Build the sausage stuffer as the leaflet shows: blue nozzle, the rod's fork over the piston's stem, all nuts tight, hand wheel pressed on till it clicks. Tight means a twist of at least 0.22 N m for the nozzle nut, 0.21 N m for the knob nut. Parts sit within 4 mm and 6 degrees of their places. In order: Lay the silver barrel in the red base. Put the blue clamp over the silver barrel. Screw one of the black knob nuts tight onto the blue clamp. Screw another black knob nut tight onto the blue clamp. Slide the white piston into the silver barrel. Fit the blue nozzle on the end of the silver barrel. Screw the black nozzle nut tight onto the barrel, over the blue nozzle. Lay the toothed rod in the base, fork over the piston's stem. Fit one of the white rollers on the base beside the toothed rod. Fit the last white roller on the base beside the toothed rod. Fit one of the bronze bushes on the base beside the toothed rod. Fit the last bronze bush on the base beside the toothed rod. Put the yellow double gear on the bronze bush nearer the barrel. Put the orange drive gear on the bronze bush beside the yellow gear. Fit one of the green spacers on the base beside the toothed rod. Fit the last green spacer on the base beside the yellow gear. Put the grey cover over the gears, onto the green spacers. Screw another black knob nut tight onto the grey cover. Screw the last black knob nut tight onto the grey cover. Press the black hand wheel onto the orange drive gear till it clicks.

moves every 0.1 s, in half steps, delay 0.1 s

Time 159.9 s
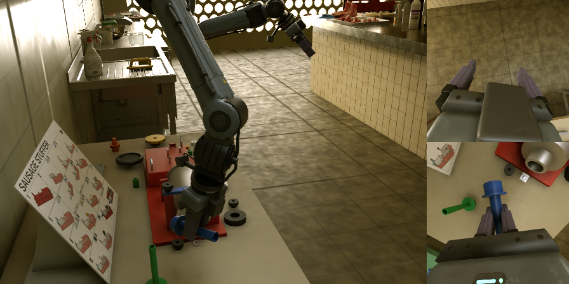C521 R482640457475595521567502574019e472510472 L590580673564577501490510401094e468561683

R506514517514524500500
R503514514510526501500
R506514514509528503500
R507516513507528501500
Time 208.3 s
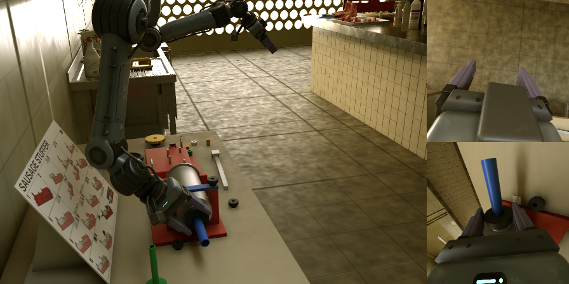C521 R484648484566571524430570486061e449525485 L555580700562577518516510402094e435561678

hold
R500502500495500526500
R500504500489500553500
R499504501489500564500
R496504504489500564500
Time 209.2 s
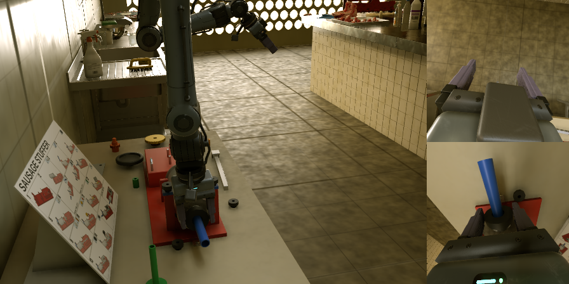C521 R483648483493599509402495480061e481504471 L555580700562577518516510402094e434561679

R494502500486500564500
R494502500488500560500
R496502502490502548500
R497502503491500541500
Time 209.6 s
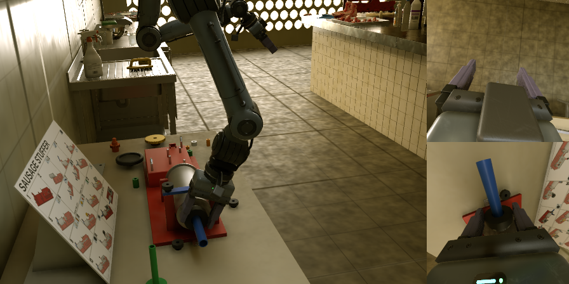C521 R481648483451587501414452483061e489518478 L555580700562577518516510402094e434561679

R497502503493500537500
R497502503494500536500
R496502504494500536500e565570583
R499500504495500531513
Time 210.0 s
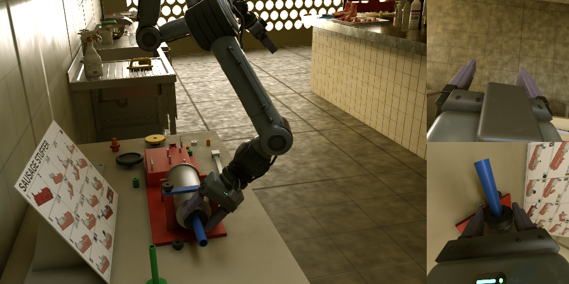C521 R481648483429570497431429487061e500533492 L555580700562577518516510402094e434561679

R503500503498498517500
R500502503500500500500
R497504503504500481500
R500506503508500469500e438440414
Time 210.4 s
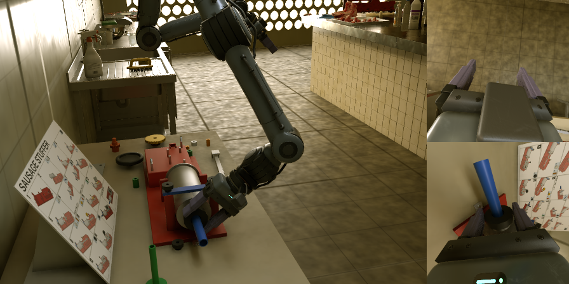C521 R481648484428569496432428486074e501534494 L555580700562577518516510402094e434561678

R503502497507500463500
R507500498506500462500
R507500501507500460500
R506502500509500456500
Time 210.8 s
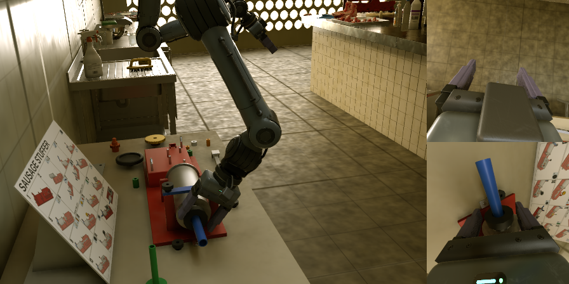C521 R482648484454589500413454482074e490519478 L555580700562577518516510402094e435561678

R504504498511502447500
R504502501514502439500
R506500503514500436500
R506500503514500433500e450478489
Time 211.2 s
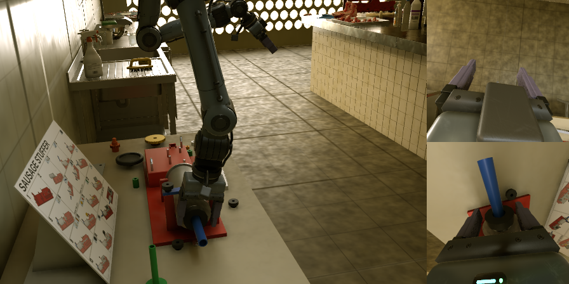C521 R482649484490599508402492480074e482505471 L555580700562577518516510402094e435561678

R507500501515500432500e424508499
R504498498515500432500e400532513
R505498494512500432500
R503496494509502432500
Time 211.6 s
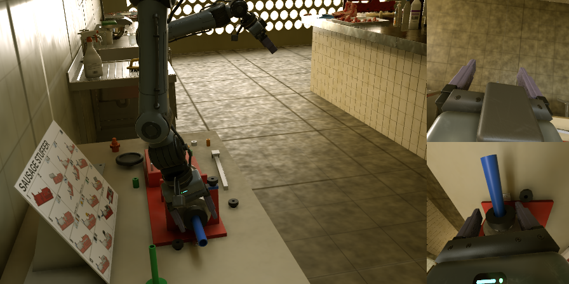C521 R484649484538590519411541482074e464510473 L555580700562577518516510402094e435561678

R503496497509502432471
R497496500508500450500
hold
R503502497496500510500
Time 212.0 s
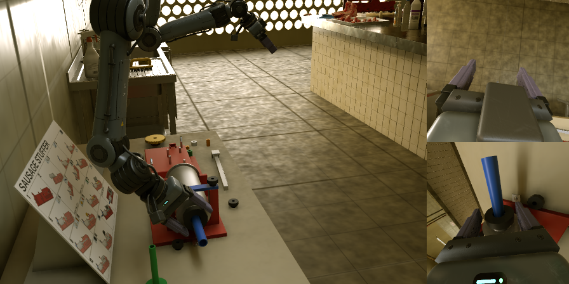C521 R484648484566571524430570486074e448524485 L555580700562577518516510402094e434561678

R500506497490500543500
R497504497489500561500
R496502502489500567500e614424446
R496504502488500568500e616442467
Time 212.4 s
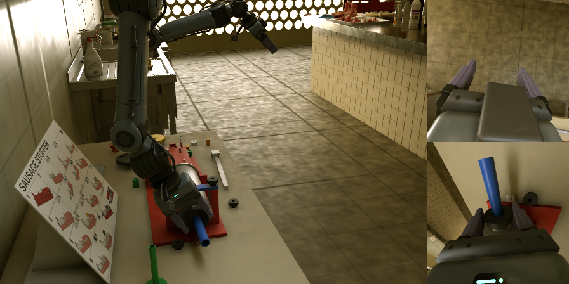C521 R483649484528595516407530482061e467509472 L555580700562577518516510402094e434561679

R494502500488500568500
R494502500486500567500
R493502499488500565500
R493502499489500564500
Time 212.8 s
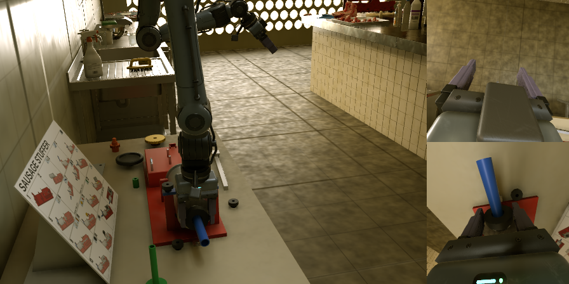C521 R482649484484598507403486480061e482506471 L555580700562577518516510402094e434561679

R496500499488500563500
R497500500487500554500
R497500500490500543500
R497500500493500537500
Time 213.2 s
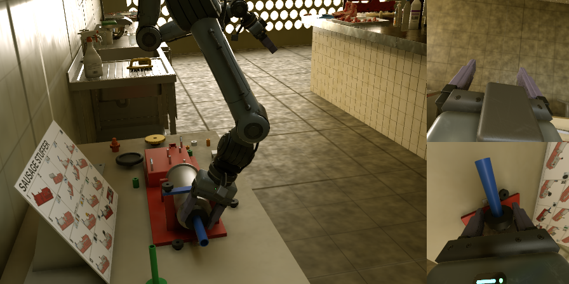C521 R481648484444583499418445484061e489521480 L555580700562577518516510402094e434561679

R496500502494500536500
R496500502494500536500e563566573
R497500503494500536513
R503498503496498524500
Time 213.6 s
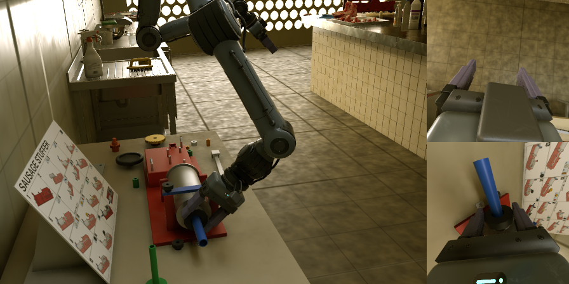C521 R481648484425566496435425488061e502536496 L555580700562577518516510402094e434561679

R503500503499498507500
R497502500502500489500
R497504500506500473500
R500502497506500464500e432434414
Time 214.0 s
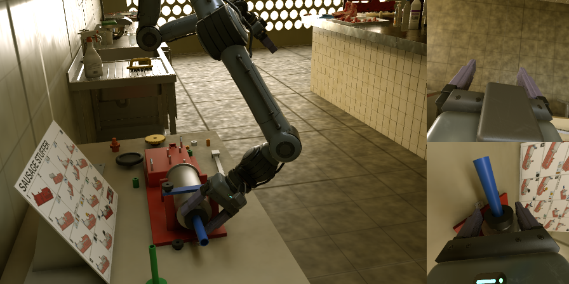C521 R481648484433574497427433485074e499533491 L555580700562577518516510402094e434561678

R506502500507500463500
R507500501507500463500
R506500503507502460500
R503502500510502452500
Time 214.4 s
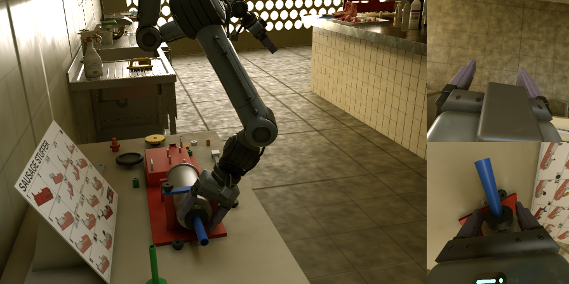C521 R482649484457590501411458483074e488518477 L555580700562577518516510402094e434561678

R504504501514500442500
R506502503514500436500
R506500503514500433500
R506498503514500433500e443490493
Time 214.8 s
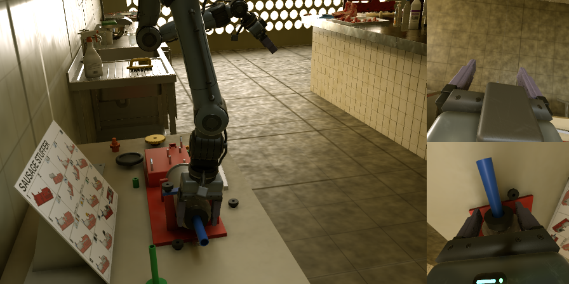C521 R483649484503599511402505480074e480504471 L555580700562577518516510402094e434561678

R506498500514500433500
R504498498512500432500
R504498498512500432500
R503498497512502432500
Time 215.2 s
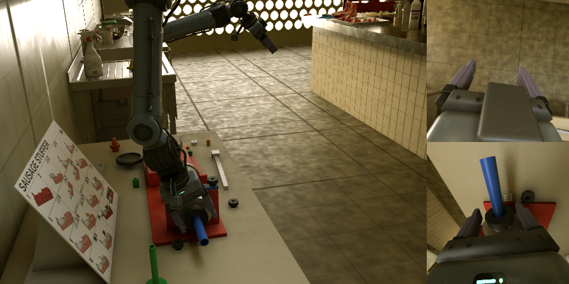C521 R484648484549584521417553484074e462512474 L555580700562577518516510402094e435561678

R501496499511500439471
R494496503506500464500
R497500500500500494500
R504502496494500527500
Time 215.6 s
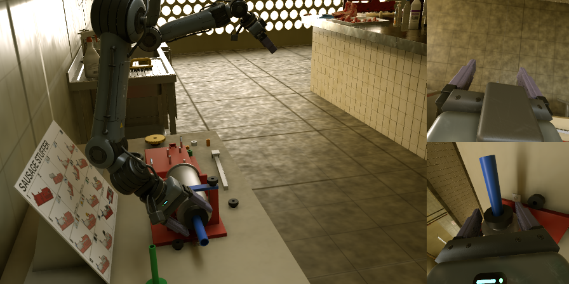C521 R484648484563574523427567486073e449524484 L555580700562577518516510402094e435561678

R500504497490500554500
R494502500488500565500
R493502502488498568500e612430457
R493502502488500568500
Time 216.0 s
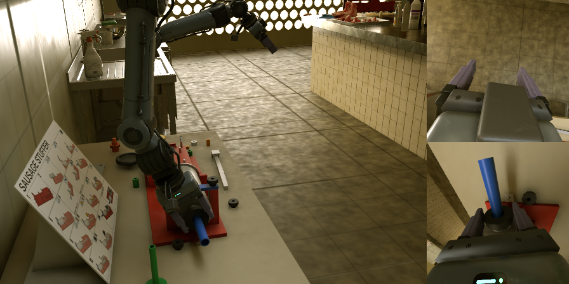C521 R484649484528595516407531481061e470507472 L555580700562577518516510402094e434561679

R494500500488500568500
R494500500488500568500
R493500499488500565500
R493500499488500563500
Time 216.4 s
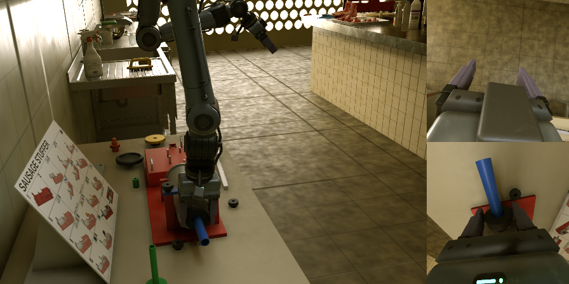C521 R482649484473596505405474481061e483507472 L555580700562577518516510402094e434561679

R496498499489500558500
R497498500490500548500
R496498502491500541500
R496498502494500538500e553568558
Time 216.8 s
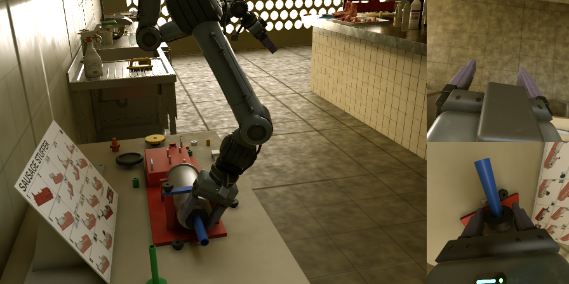C521 R481648484444583499418445484061e490523481 L555580700562577518516510402094e434561679

R496498502494500538500
R496498502494498538500e571568586
R499498501495498528513
R503498503498498514500
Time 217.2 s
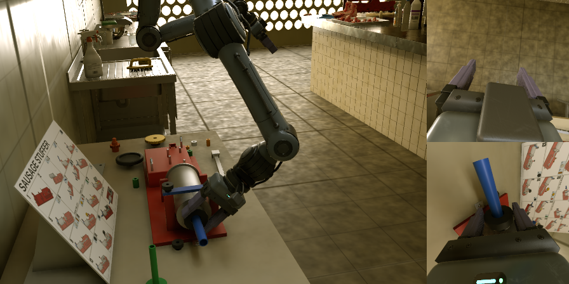C521 R481648484425566496435425488061e503537497 L555580700562577518516510402094e434561679

R499500501503498497500
R499502501505500480500
R499502499506500467500e432440417
R503502500507500463500
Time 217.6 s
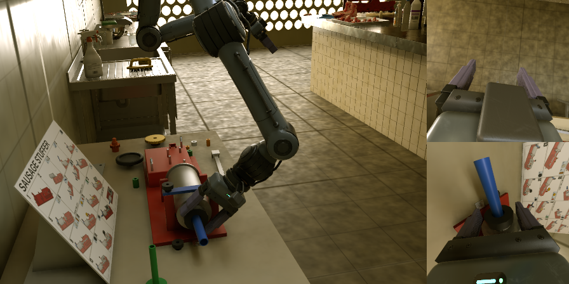C521 R481648484436577498424437485074e496530488 L555580700562577518516510402094e435561678

R506500500506500462500
R507500501507500460500
R504502498510500454500
R503504500513500446500
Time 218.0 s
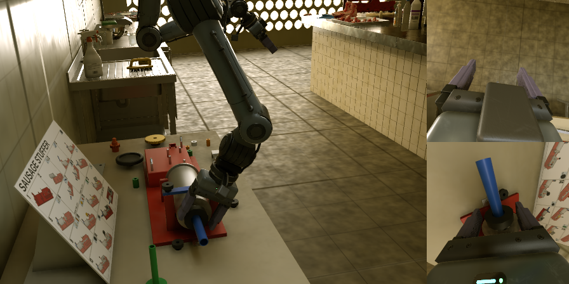C521 R482649484464593503408465481074e486515476 L555580700562577518516510402094e434561678

R503502503514502439500
R506500503515502434500
R506500503514500433500e449480490
R504498501512500432500
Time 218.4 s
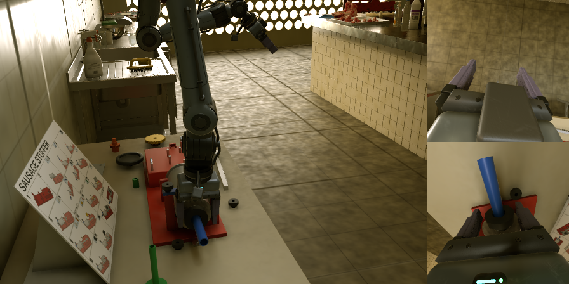C521 R483649485505599512402507480074e478504470 L555580700562577518516510402094e434561678

R501498499512500432500
R504498496512500432500
R503498497512500432500
R501496499512500435471
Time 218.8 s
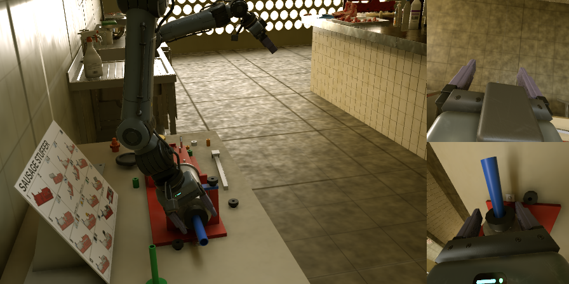C521 R485648484557579522422560485074e458516477 L555580700562577518516510402094e434561678

R496498502507500457500
R494500503
R501498496498500496500
R500500497
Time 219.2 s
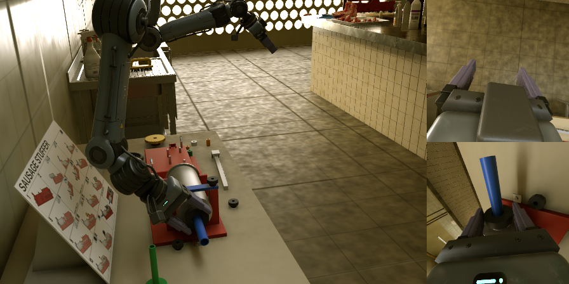C521 R484648485566571524430570486061e449525485 L555580700562577518516510402094e434561678

hold
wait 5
R497500497
hold
hold
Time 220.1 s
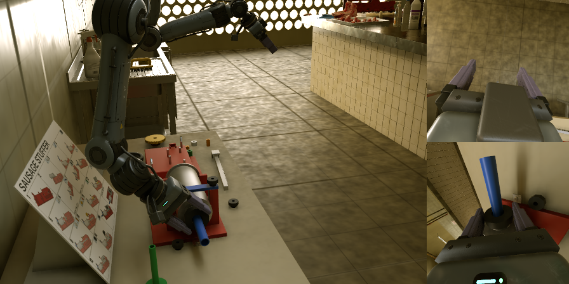C521 R484648485566571524430570486061e449525485 L555580700562577518516510402094e434561678

R500502497495500526500
R498504496489500553500
R497504497488500565500
R496504499488500565500
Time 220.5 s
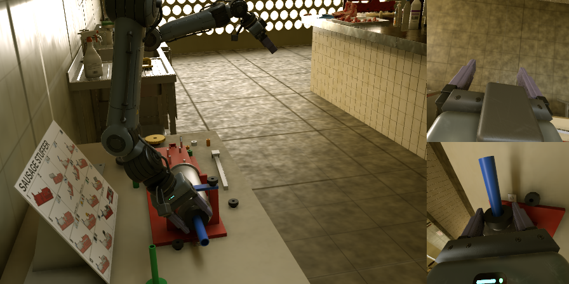C521 R483648484541589519412544483061e464511474 L555580700562577518516510402094e434561679

R496504499488500565500e598450474
R494502500486500567500
R493502499486500567500
R494502497488500565500
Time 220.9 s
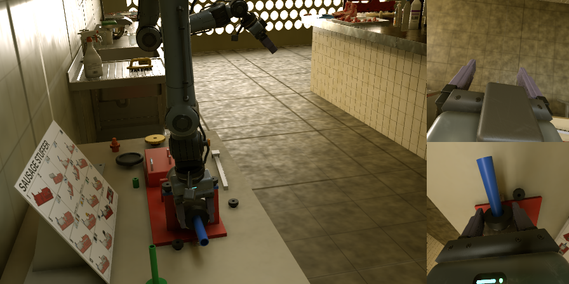C521 R482649484487599508403488481061e481504471 L555580700562577518516510402094e434561679

R494502497488500563500
R494500497488498560500
R497500497489498550500
R499500499491498541500
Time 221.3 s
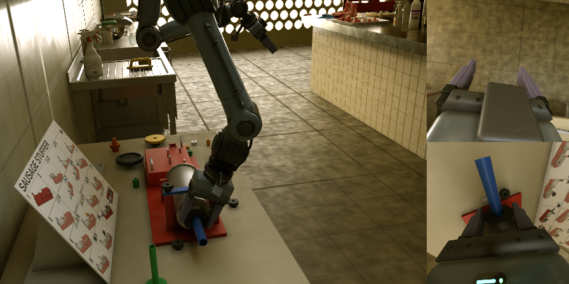C521 R481648484448585500416449484060e488519478 L555580700562577518516510402094e434561679

R496500499493500537500
R497500500494498536500e554566565
R497500500494498536500
R500500500495498531513e565560586
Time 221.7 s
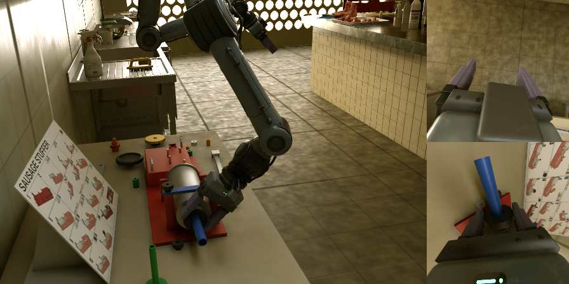C521 R481648484429570497431429487060e499534492 L555580700562577518516510402094e434561679

R501498501496498516500
R501500501500498500500
R497504497504500481500
R500504497506500467500e435440417
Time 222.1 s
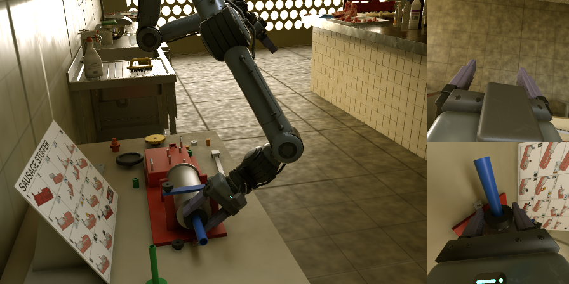C521 R481648484430572497429431486073e501534493 L555580700562577518516510402094e435561678

R501502499507498463500
R506500500507500463500
R507500501509500462500
R504502501509500456500
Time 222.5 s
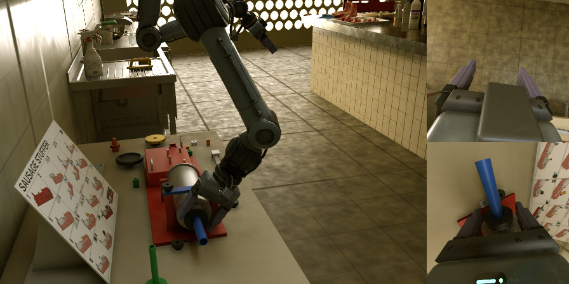C521 R481648484450586500415451483073e489520479 L555580700562577518516510402094e434561678

R503502503510500446500
R506502503514500439500
R504500501514500436500
R506498503514502433500e449476487
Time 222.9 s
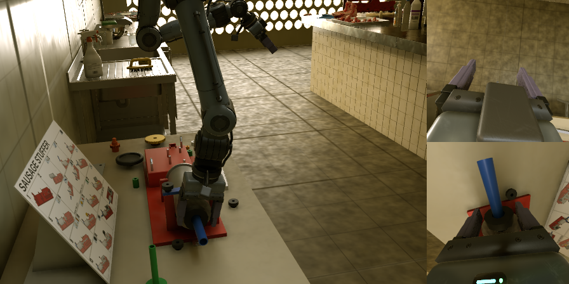C521 R482649484490599508402492480073e482505471 L555580700562577518516510402094e435561678

R506498503515502432500
R503498500514500433500
R504496498512500432500
R504496498511500433500
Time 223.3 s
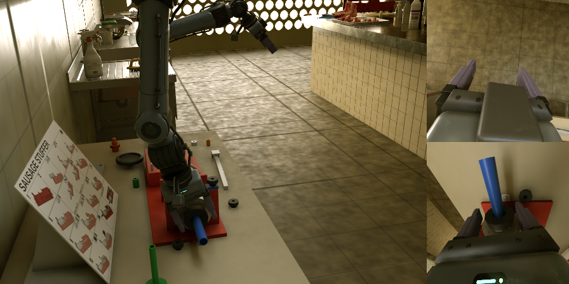C521 R484648484544588520413547483073e465510473 L555580700562577518516510402094e435561678

R503498500512500435500
R499498501508500450471
R493498504502500477500
R501500499497500509500
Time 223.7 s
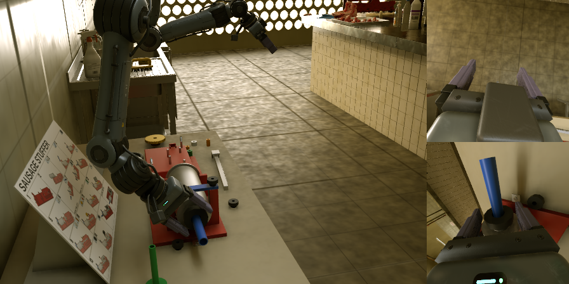C521 R484648485565572524429569486068e449525485 L555580700562577518516510402094e435561678

R504504496491500538500
R500504497489500558500
R494504500489500564500
R496504502488500565500
